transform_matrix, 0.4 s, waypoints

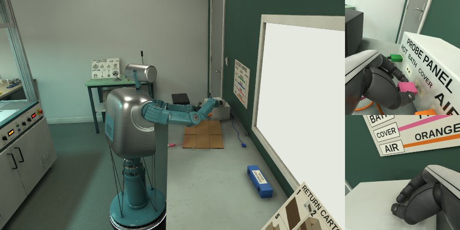R 800 -14 133, 32 79 -52, 93 -36 1, 0, tips 18 37 122, 17 58 123, 6 44 67. L 729 61 53, 79 -26 -55, -33 -94 -2, 8, tips 16 -32 124, 19 -65 126, 6 -46 62. Base. Camera -468 -1486 867, 45 80 -39, 86 -51 -5
right matrix: 0.177 0.931 0.319 0.800 0.487 -0.365 0.794 -0.014 0.855 0.015 -0.518 0.133; gripper: 0.000; thumb: 0.018 0.037 0.122; index: 0.017 0.058 0.123; middle: 0.006 0.044 0.067
left matrix: 0.509 -0.331 0.794 0.729 -0.200 -0.943 -0.265 0.061 0.837 -0.024 -0.547 0.053; gripper: 0.008; thumb: 0.016 -0.032 0.124; index: 0.019 -0.065 0.126; middle: 0.006 -0.046 0.062
base: 0.000 0.000 0.000

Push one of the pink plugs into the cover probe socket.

right matrix: 0.192 0.931 0.309 0.799 0.495 -0.364 0.789 -0.014 0.847 0.002 -0.531 0.122; gripper: 0.009; thumb: 0.015 0.030 0.124; index: 0.015 0.064 0.125; middle: 0.006 0.044 0.069
left matrix: 0.507 -0.335 0.795 0.742 -0.204 -0.942 -0.266 0.055 0.838 -0.027 -0.546 0.054; gripper: 0.000; thumb: 0.019 -0.065 0.109; index: 0.022 -0.030 0.109; middle: 0.006 -0.045 0.062
